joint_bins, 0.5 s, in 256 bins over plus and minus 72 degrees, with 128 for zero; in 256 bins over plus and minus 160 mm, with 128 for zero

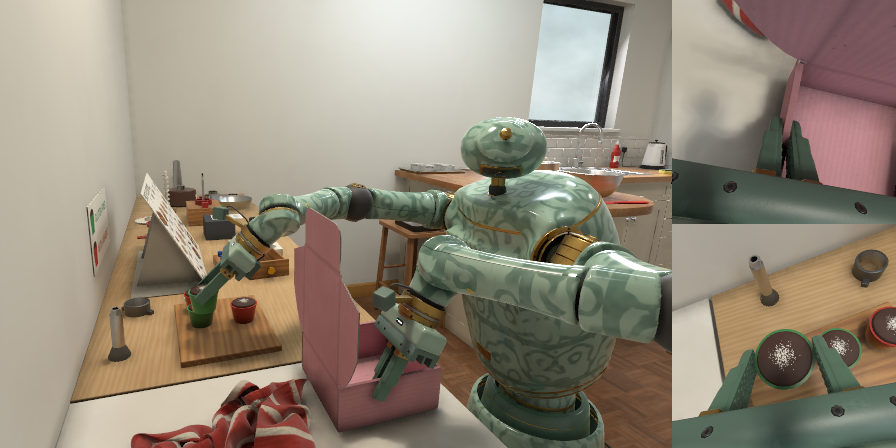R joints 120 -6 -95 45 -139 77 37, 808 18 117, 70 -2 -71, -1 -100 1, 57. L joints 140 70 -114 132 -135 91 46, 538 305 58, 46 7 -89, 15 -99 0, 6. Torso joints 115. Base. Camera 736 854 448, -22 -95 -23, -98 21 3

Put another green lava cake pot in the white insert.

135 169 123 183 120 138 145 127 128 128 128 128 128 128 128 15 128 128 128 128
